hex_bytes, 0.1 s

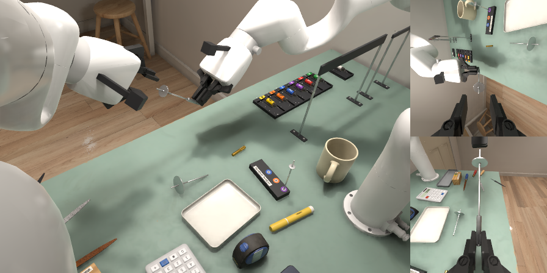R 14 492 643, -60 57 -56, -68 1 73, 8. L -113 381 527, 56 64 52, -52 77 -38, 38. Camera 668, 3 71 71, 100 -4 0

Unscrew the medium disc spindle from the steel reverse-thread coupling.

800800800800800800FE87FE7FE87180180B808941
